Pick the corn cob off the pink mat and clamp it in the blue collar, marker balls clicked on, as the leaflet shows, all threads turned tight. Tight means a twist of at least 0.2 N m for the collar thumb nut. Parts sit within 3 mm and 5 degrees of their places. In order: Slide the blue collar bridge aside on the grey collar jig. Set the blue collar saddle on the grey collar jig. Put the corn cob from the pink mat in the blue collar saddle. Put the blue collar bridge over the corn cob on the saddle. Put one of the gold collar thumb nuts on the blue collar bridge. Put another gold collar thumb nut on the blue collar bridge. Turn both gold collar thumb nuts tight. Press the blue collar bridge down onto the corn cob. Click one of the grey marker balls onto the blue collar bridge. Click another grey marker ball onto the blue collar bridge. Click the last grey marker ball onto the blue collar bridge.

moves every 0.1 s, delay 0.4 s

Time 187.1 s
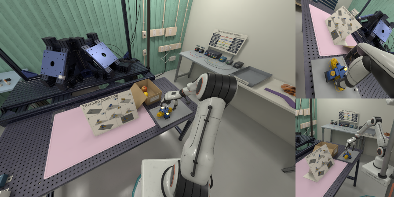C545 R546678397491600501404491527061t521507677i522618678m509562606r486557593l470555585e558556315

R501503496502483501500t500505500i500495500
R501503496502483501500t500505500i500495500
R501503497502483501500t500505500i500495500
R501505497502483501500t500505500i500495500
R501505497502483501500t500505500i500495500
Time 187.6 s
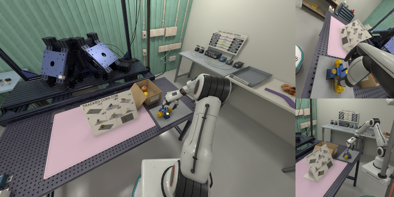C545 R548679395489599501401489494050t521514677i522610678m509562606r486557593l470555585e559562320

R501505497502483501500t500505500i500495500
R501504498502483500500t500505500i500495500
R501505497503483500500t500506500i499495500
R500506497503484500500t500506500i499495500
R501506498502486501500t500505500i500495500
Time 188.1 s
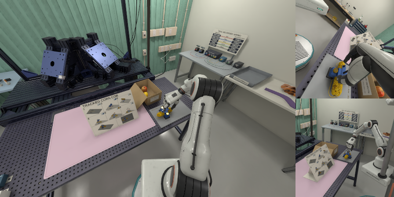C545 R548681394486599502409488461039t521522677i522603678m509562606r486557593l470555585e559568326

R501506498502488500500t500505500i500495500
R500507498502491500500t500505500i500495500
R499506498501494500500t500505500i500495500
R501506498500496500500t500505500i500494500
R501504499t500505500i501494500
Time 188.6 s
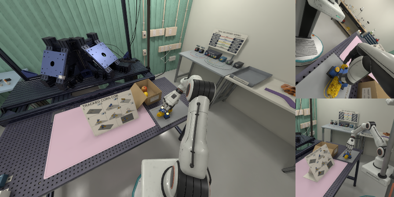C545 R549684393484599502425489435027t521530677i521596678m509562606r486557593l470555585e557573331

R500503499t500505500i501494500
Rt500505500i501494500
Rt500505500i500494500
Rt500505500i500494500
Rt500506500i501494500
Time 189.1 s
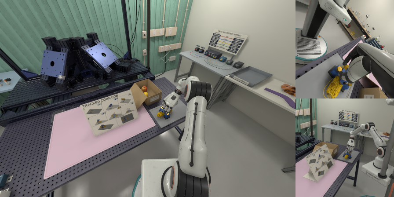C545 R549688392483599502433490426016t521537677i522587678m509562606r486557593l470555585e556576332

Rt500506500i501494500
Rt500506500i501495500
Rt499506500
Rt500506500
Rt500506500
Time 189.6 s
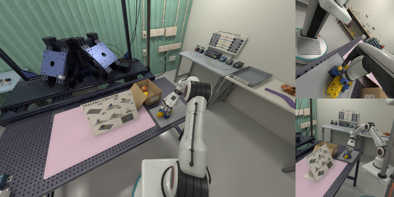C545 R549689392483599502433490427004t522545677i523578679m509562606r486557593l470555585e556576333

Rt500506500
Rt500504500
Rt501507497i501492497m500500498r500500499l500500499
Rt500502499i500497499m500500496r500500497l500501497
Rt500503499i500496499
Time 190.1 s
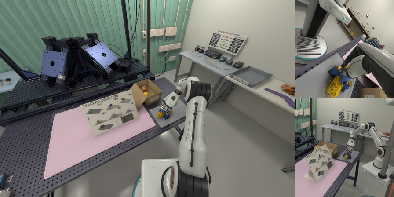C545 R549689392483599502433490427000t521554677i524574679m509562606r486557593l470555585e556576333

Rt500504499i500496499m500500496r500501496l501501497
R499502499499500501500m500500496r500501497l501501497
R499504498498500501500r500501497
R499506498i500497499
R499506498t500503499
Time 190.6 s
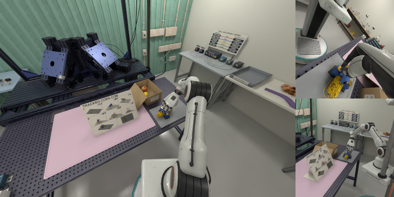C545 R549689392483599502433490427000t521556677i523574679m509562602r486557591l469556582e556576333

R500505499i501498499m500500501r500500501
R499508499t501512496i502488496r500500501
R499509499t503518493i504481492m500500499r500500499l500500499
R498511498t502516494i503483493m500500497r500501497l500500498
Rt504529486i506469484m500500496r500501496l500501497
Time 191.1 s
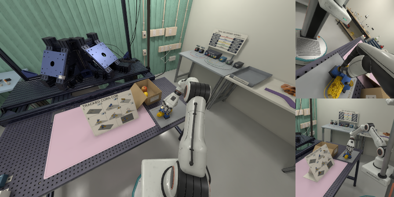C545 R549690392483598500433488427000t521556677i524573678m509562598r486558588l470557579e556578334

Ri505469484m500500496r499501496l501501497
Rt504526487i506470485m500500496r499501496l501501497
Rt505527487i507470485m500500496r499501496l500501497
Ri507469485m500501496l500501497
Rt505528488r500502497
